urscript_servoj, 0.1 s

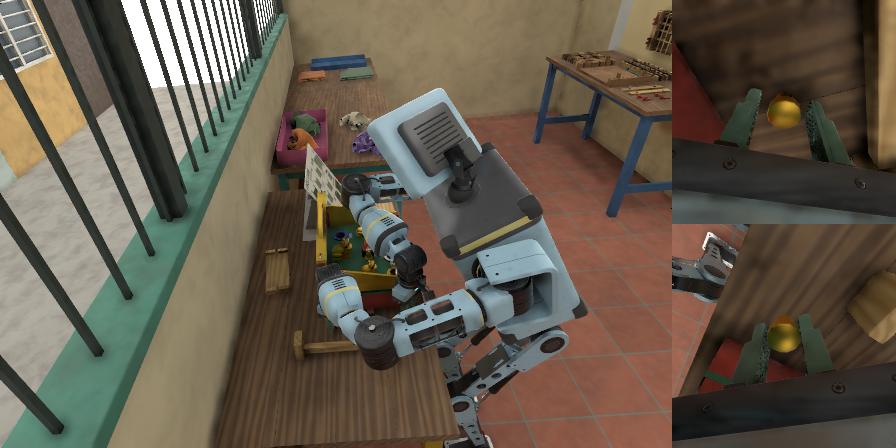R joints 124 -2 -103 120 -93 76 -13, 268 58 86, 0 0 -100, 71 71 0, 29. L joints 106 16 -92 89 -103 84 43, 504 34 24, 0 0 -100, 51 86 0, 44. Torso joints 378. Base. Camera 441 932 1065, 2 -81 -58, -100 3 -8
servoj([2.1664, -0.0389, -1.8046, 2.0996, -1.6187, 1.3243, -0.2193]) # right
rq_move(189) # right
servoj([1.8446, 0.2855, -1.6082, 1.5452, -1.7898, 1.4665, 0.7445]) # left
rq_move(152) # left
set_torso([0.378])
set_base([0.000, 0.000, 0.0000])

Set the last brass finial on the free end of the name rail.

rq_move(255) # right
rq_move(245) # left
set_base([0.000, 0.000, 0.0003])
